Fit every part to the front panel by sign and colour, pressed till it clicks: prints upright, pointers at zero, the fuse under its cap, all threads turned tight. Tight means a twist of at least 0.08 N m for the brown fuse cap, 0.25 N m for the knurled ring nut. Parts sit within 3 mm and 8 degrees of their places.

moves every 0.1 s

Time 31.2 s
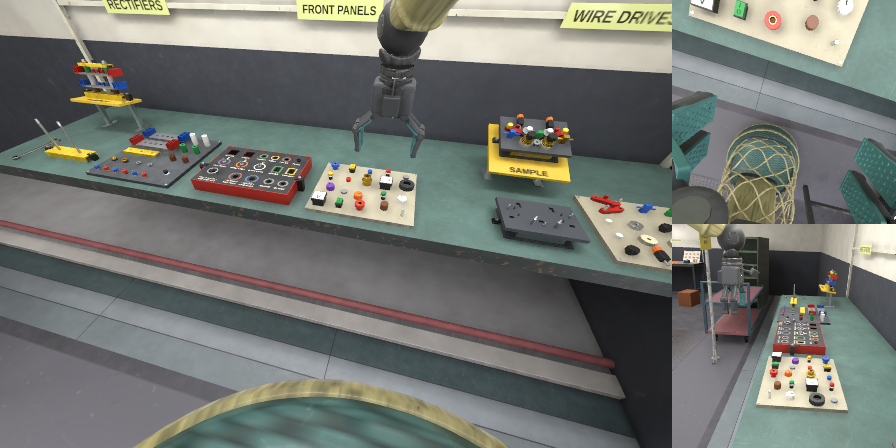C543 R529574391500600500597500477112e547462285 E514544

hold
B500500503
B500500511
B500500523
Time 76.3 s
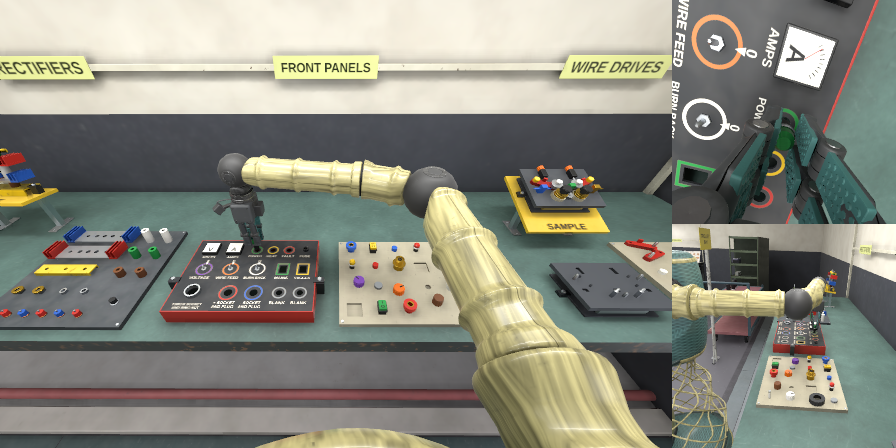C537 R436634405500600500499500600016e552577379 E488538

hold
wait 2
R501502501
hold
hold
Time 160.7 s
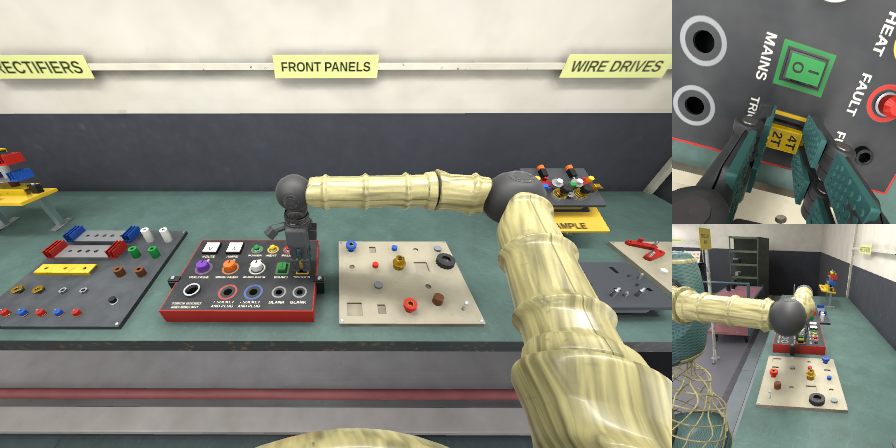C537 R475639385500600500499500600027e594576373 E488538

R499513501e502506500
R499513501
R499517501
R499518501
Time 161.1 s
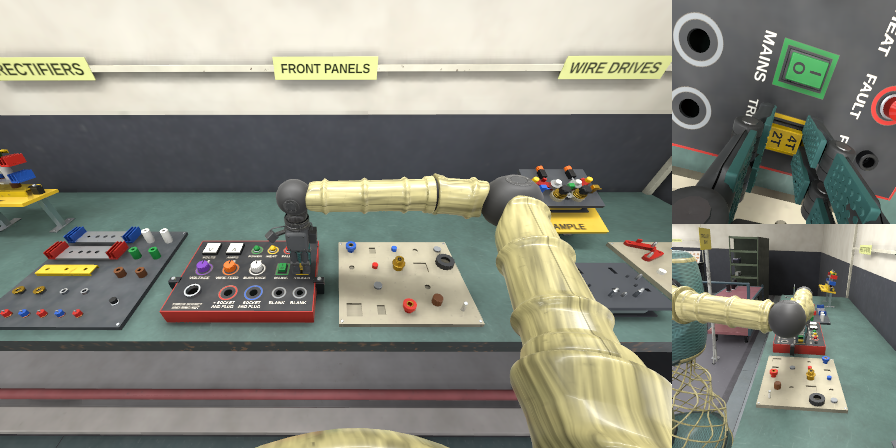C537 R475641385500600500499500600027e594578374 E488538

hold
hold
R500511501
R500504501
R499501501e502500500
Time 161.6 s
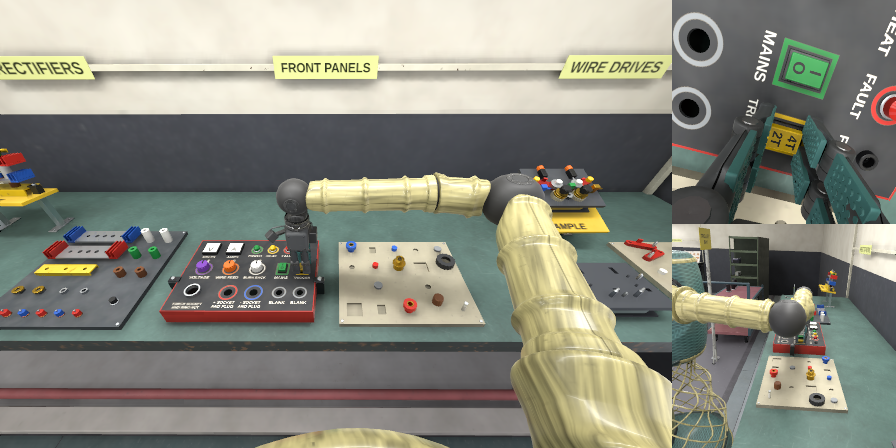C537 R475641385500600500499500600027e594577373 E488538

R499500501e501500499
hold
hold
hold
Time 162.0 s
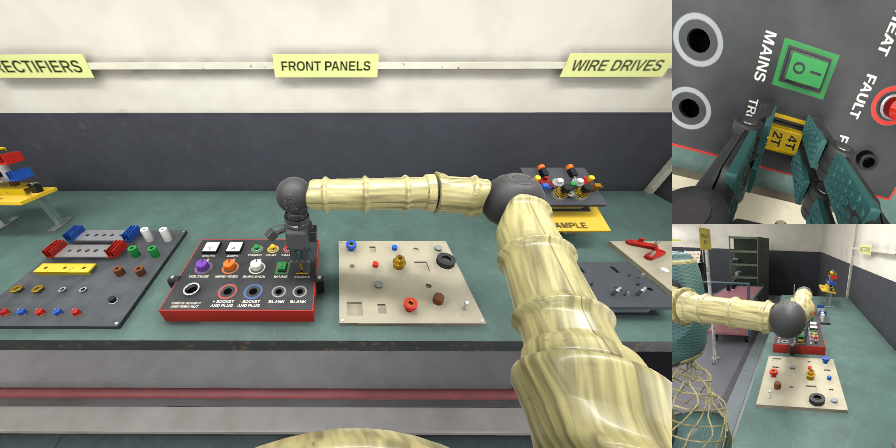C537 R475640385500600500499500600027e594577373 E488538

hold
R499500501500500500510
R499500501500500500509
hold
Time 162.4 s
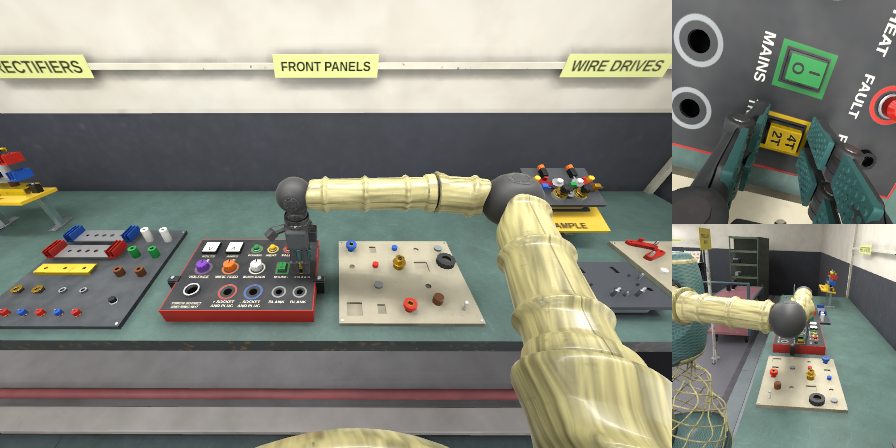C537 R475640385500600500499500600036e594577373 E488538

hold
R500502501
hold
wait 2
R500494501
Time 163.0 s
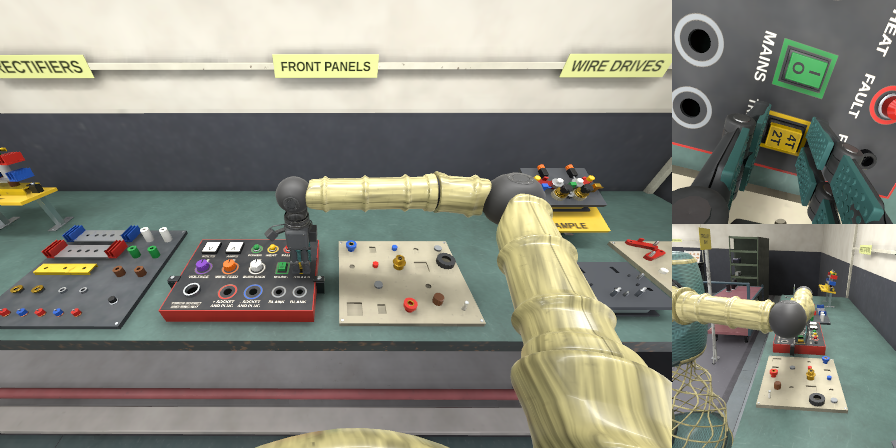C537 R475639385500600500499500600036e594577373 E488538

R504487500
R516486494
R529489489e531494488
R541495485e544499482
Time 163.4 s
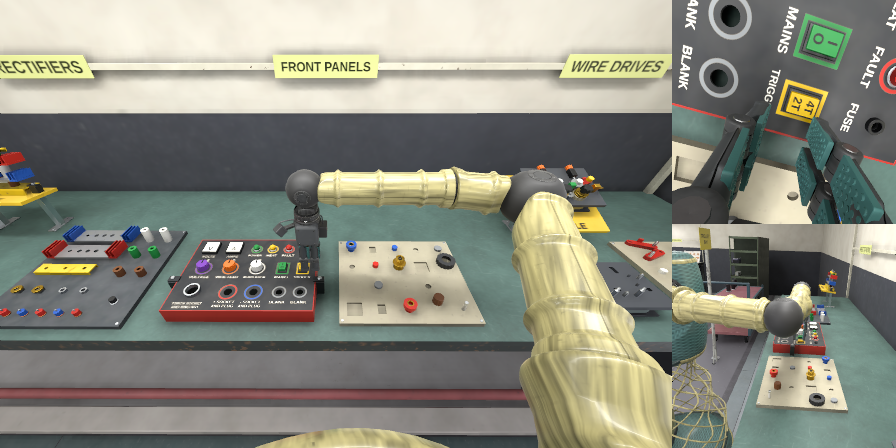C537 R484633381500600501499499600036e601574370 E488538

R548501483499500500516e549497477
R550505481e552498473
R550505481e552500470
R550505481e549502468
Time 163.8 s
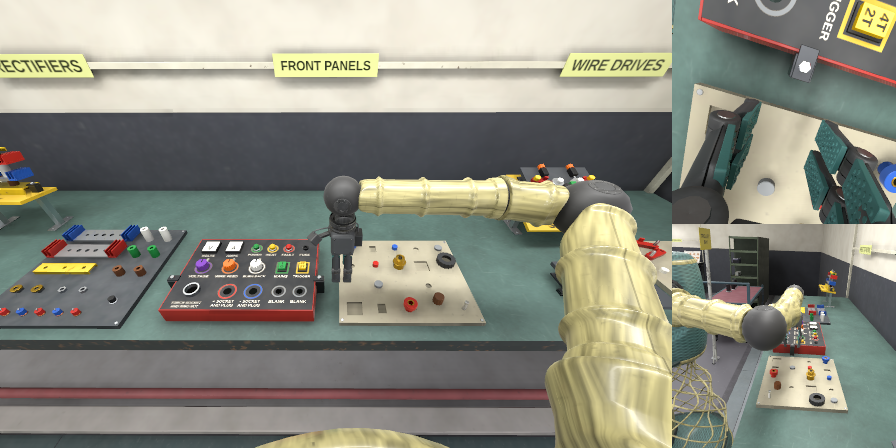C537 R507634373499600500499500600052e623574359 E488538

R550505481e550500464
R550506481e548501461
R551506481e547501457
R551504482e547500453
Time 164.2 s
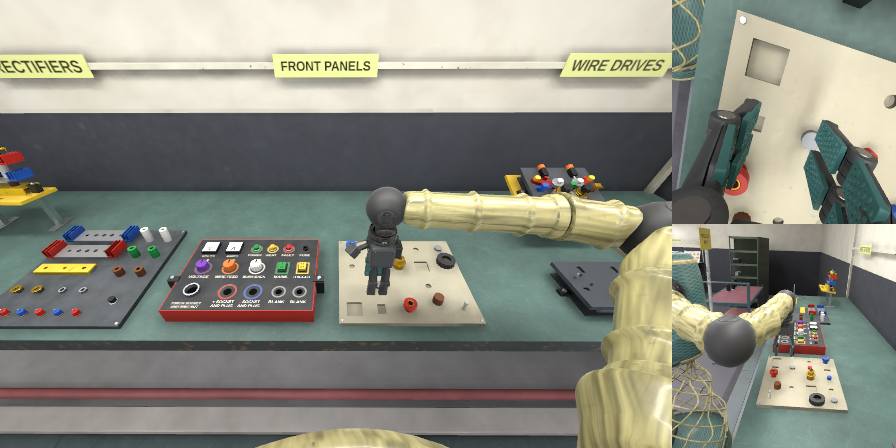C537 R529635364499600500499500600052e644575343 E488538

R549506482e544503451
R543506484e537502454
R535507486
R524507492
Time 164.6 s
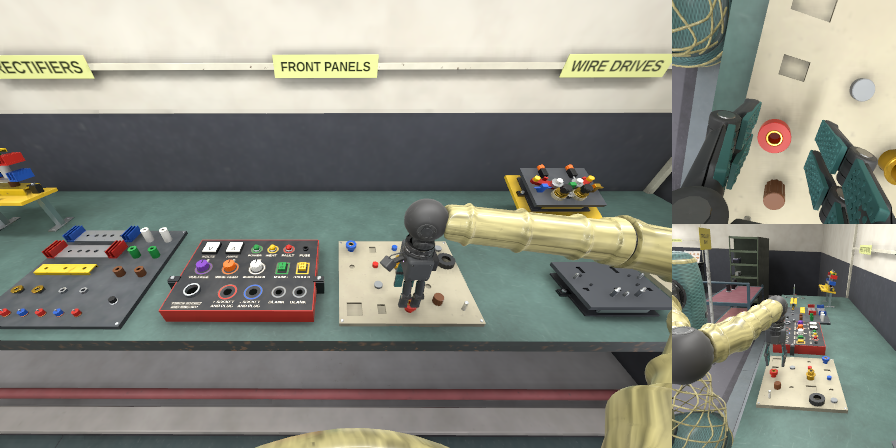C537 R547638357499600500499500600052e660577324 E488538

R514507496
R506506499
hold
hold
hold
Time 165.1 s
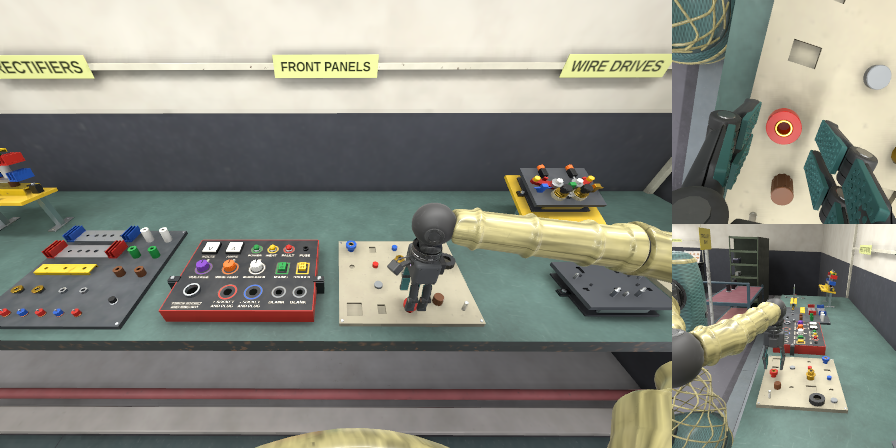C537 R550639356500600500499500600052e663578319 E488538

R499511501
R499520500
R499518501
R499510501
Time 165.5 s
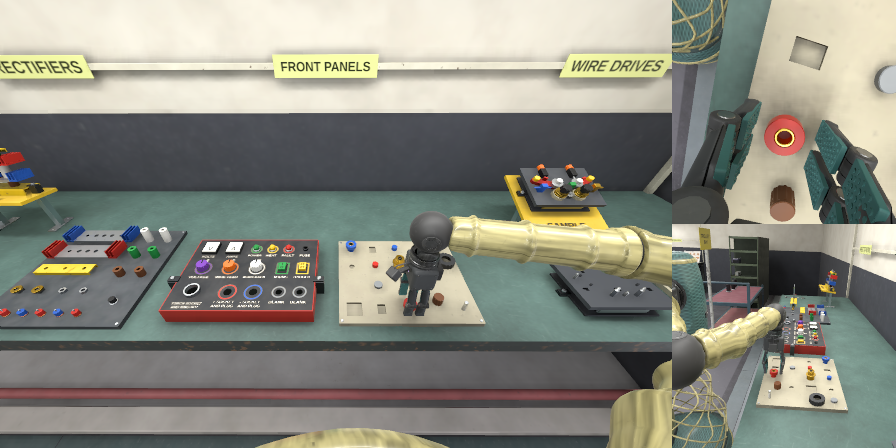C537 R550645356500600500499500600052e663579320 E488538

hold
R500502501
R500502501500500500460
R499502501500500500460
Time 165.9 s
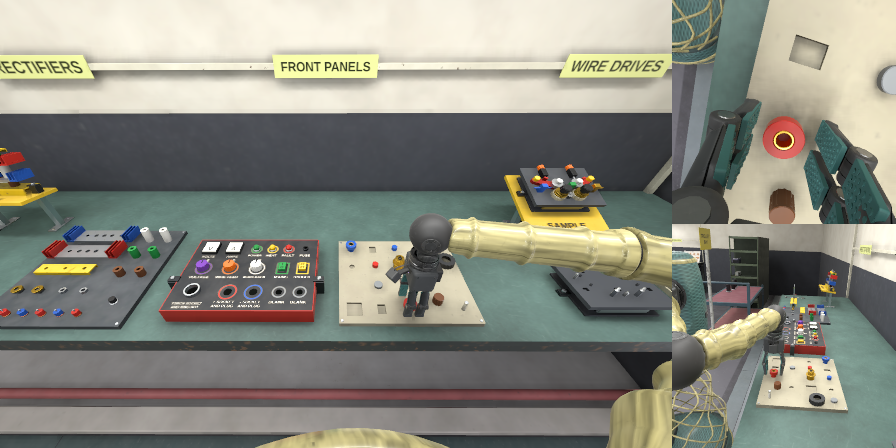C537 R550646356500600500499500600052e663579320 E488538

R499501501500500500460
R499501501500500499462
hold
hold
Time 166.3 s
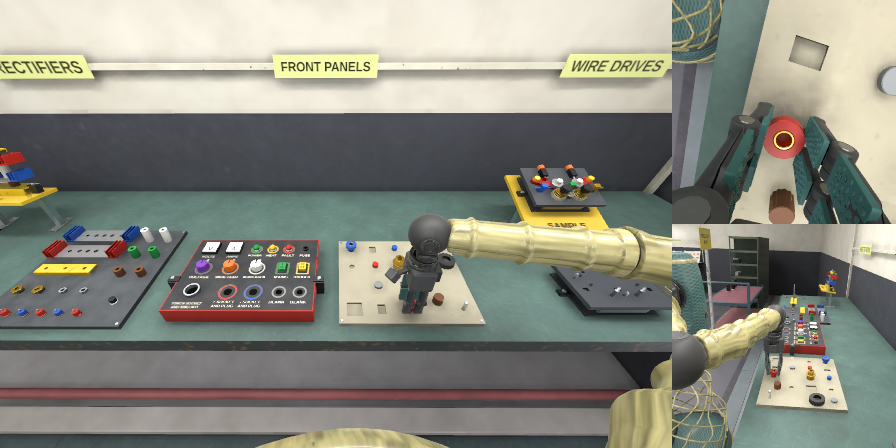C537 R550646356501600500499500600031e663579320 E488538

R500501501
hold
hold
hold
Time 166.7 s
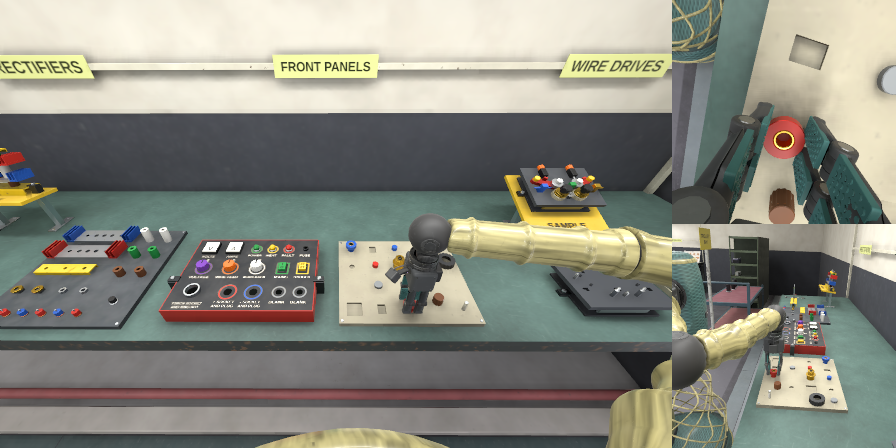C537 R550646356501600500499500600031e663579320 E488538

R499493501
R497485501
R487479501
R475478502e487495520
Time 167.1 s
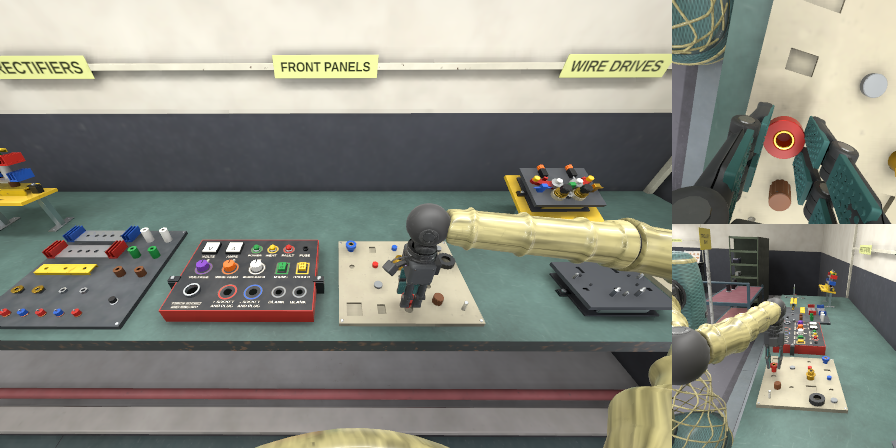C537 R546638356500600500499500600031e661577322 E488538

R460483503
R450490504
R446494505e459492546
R445497504e456496544
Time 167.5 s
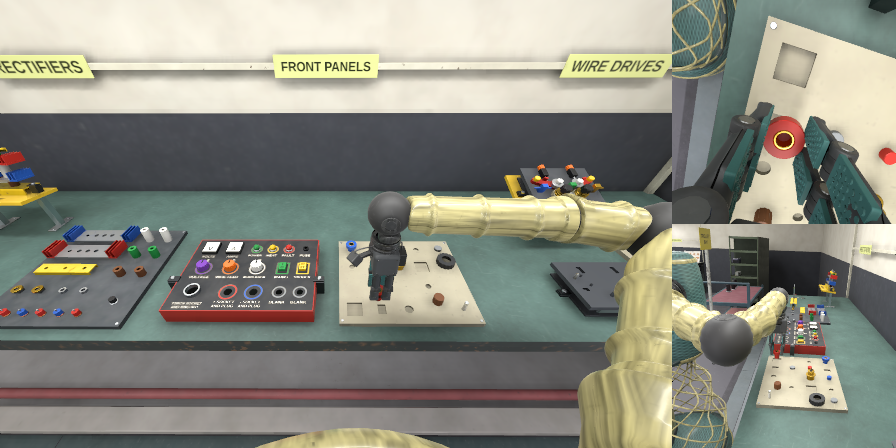C537 R525633358501600500499500600031e646574341 E488538

R445498504500500501500e453495541
R445498504e454494537
R445498504e452495534
R445498504e449495532
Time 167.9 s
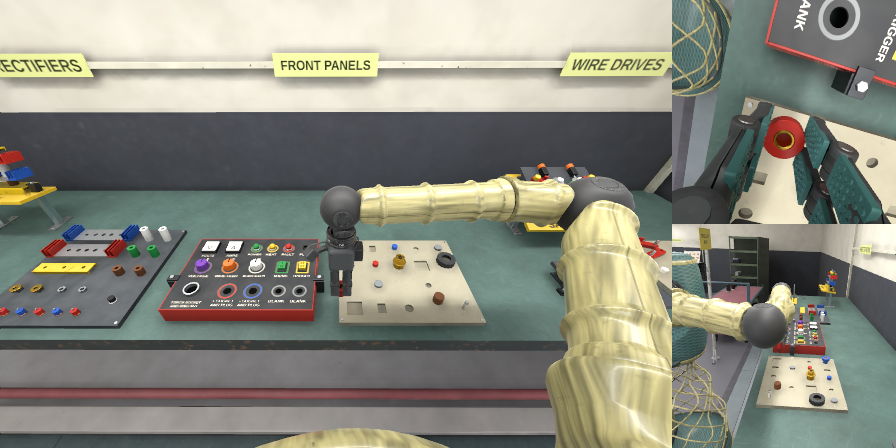C537 R500631359501600500499500600031e623572359 E488538

R446498504e448496529
R446498504e450494525
R445499504e449494522
R446499505e447496519
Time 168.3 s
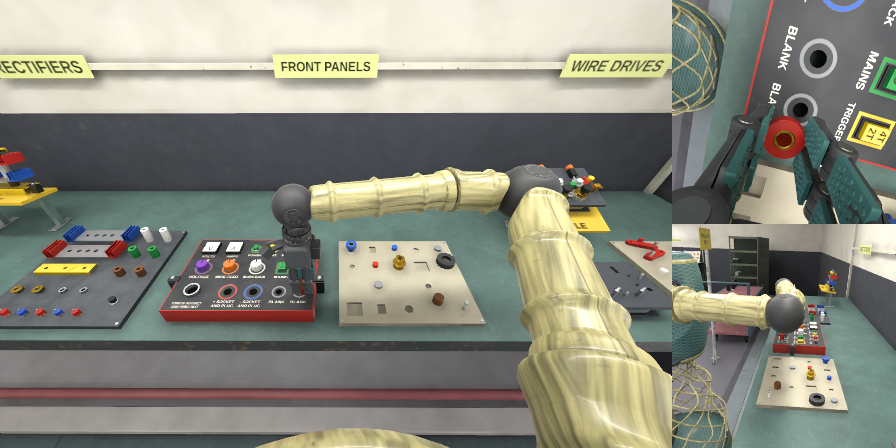C537 R476630360501600500499500600031e598572371 E488538

R446497505e446494516
R445498504e448496514
R445498504e447496511
R446499505e449495508
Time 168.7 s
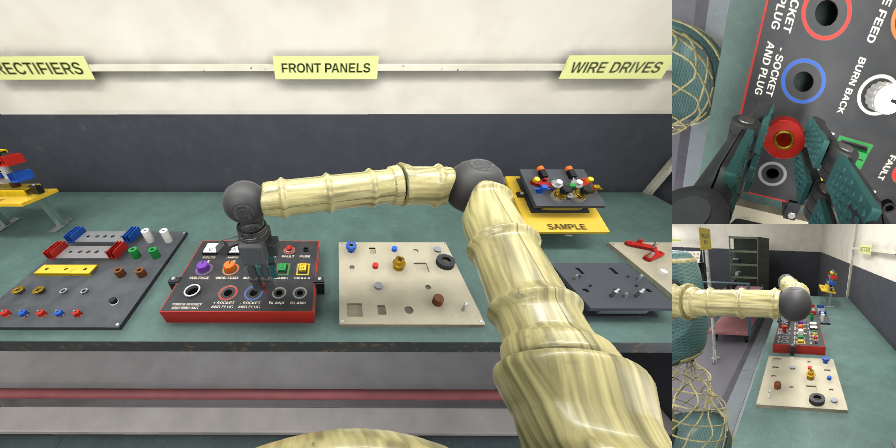C537 R452629361501600499499501600031e574571378 E488538

R446500505e448495505
R447500505e449496503
R453504504e455498501
R462508504e466501500
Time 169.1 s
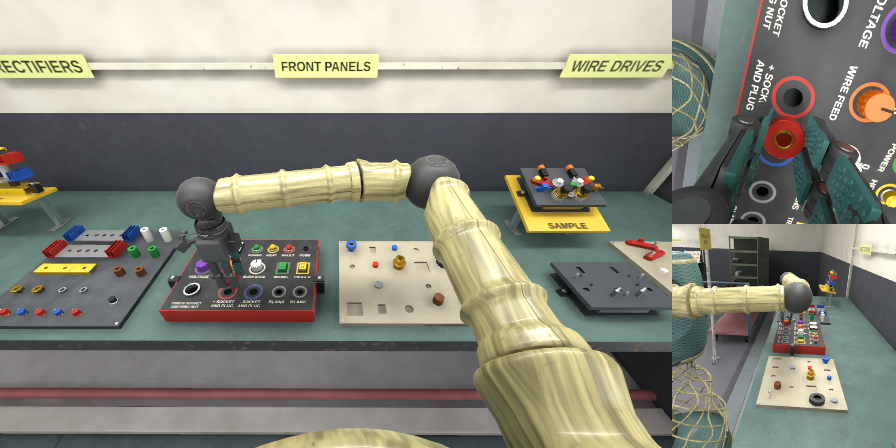C537 R431629362501600499499501600031e551570379 E488538

R477514503
R490515502
R498510502
hold
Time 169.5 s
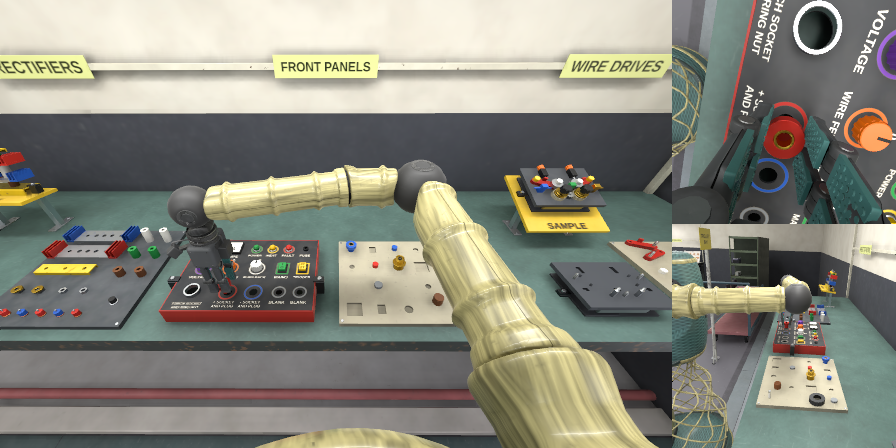C537 R426633363500600500499500600031e545573379 E488538

hold
hold
R500503502
R500505502
R500509502
